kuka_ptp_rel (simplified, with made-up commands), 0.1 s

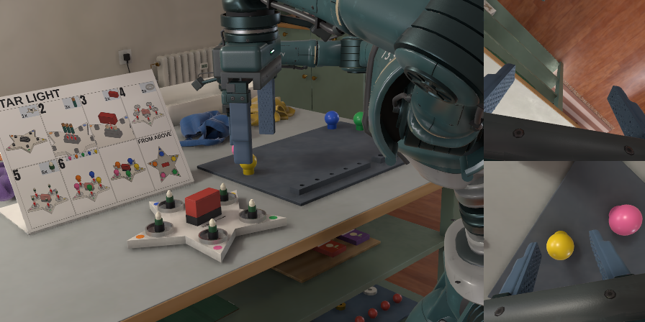R joints 73 58 -69 75 -100 94 1, 517 -424 101, 0 0 -100, 25 -97 0, 58. L joints 10 114 23 127 -50 100 -137, 268 318 329, 0 0 -100, 0 100 0, 110. Torso joints 414. Base. Camera 71 1070 562, 26 -91 -32, -96 -26 -5

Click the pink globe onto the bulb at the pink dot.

R: PTP_REL {A1 0.35, A2 -0.31, A3 0.06, A4 -4.48, A5 -0.31, A6 -0.41, A7 -4.12}
